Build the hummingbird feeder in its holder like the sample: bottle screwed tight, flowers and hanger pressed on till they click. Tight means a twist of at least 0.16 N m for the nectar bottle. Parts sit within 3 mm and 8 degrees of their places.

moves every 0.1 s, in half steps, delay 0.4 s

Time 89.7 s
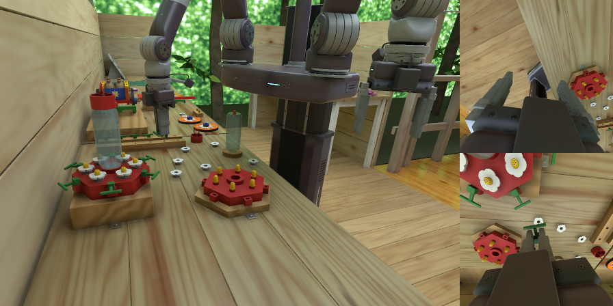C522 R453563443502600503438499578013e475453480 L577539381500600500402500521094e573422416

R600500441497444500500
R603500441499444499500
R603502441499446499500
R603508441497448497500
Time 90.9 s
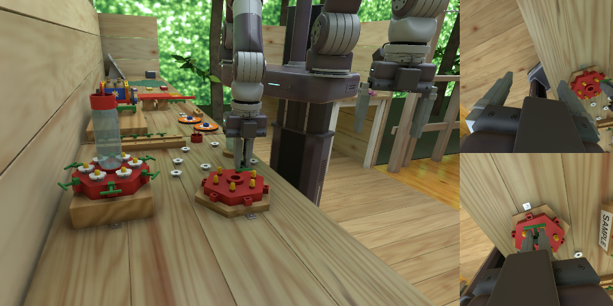C522 R511572404499600501403500477013e507467456 L577539381500600500402500521094e573422416

hold
R500500503
hold
hold
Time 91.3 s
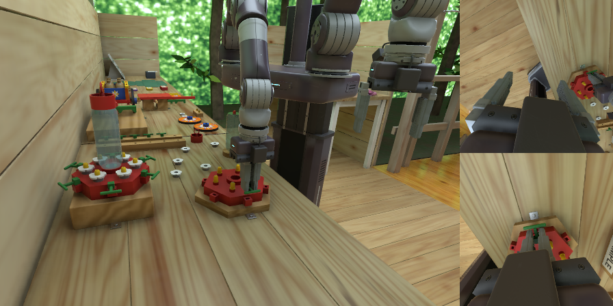C522 R514585401500600500406500466013e510479452 L577539381500600500402500521094e573422416

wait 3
R503502503
R504504502500498500500
R504506502
R503506500
R501510501
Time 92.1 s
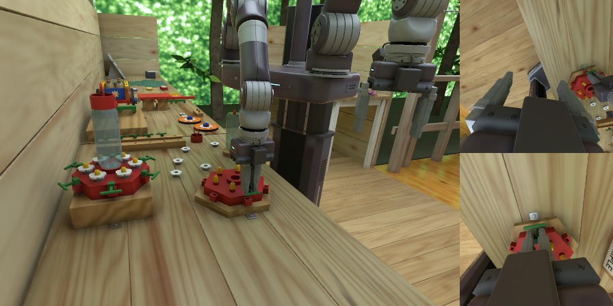C522 R514585401500600500406500465013e510480452 L577539381500600500402500521094e573422416

R500514503
R500510503
hold
hold
